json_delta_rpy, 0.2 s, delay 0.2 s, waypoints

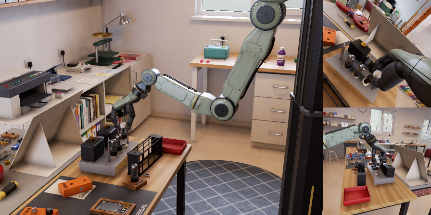R 651 -148 155, 0 0 -100, 100 -9 0, 19, tips 19 37 148, 32 74 150, 8 75 149, -14 52 67. Base. Camera 383 1571 839, 5 -94 -32, -100 -6 0

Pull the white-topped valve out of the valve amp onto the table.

{"arm": {"position": {"x": -0.7, "y": -1.2, "z": 57.0}, "rotation": {"roll": 0.2, "pitch": 0.1, "yaw": -0.5}, "grip": 0.03, "thumb": {"thumb_x": 3.0, "thumb_y": 16.8, "thumb_z": -3.9}, "index": {"index_x": -2.5, "index_y": -9.8, "index_z": -2.9}, "middle": {"middle_x": -0.6, "middle_y": -7.1, "middle_z": -2.0}, "ring": {"ring_x": 0.0, "ring_y": -0.4, "ring_z": -0.1}}, "base": {"forward": 0.0, "left": 0.0, "turn_left": 0.1}}
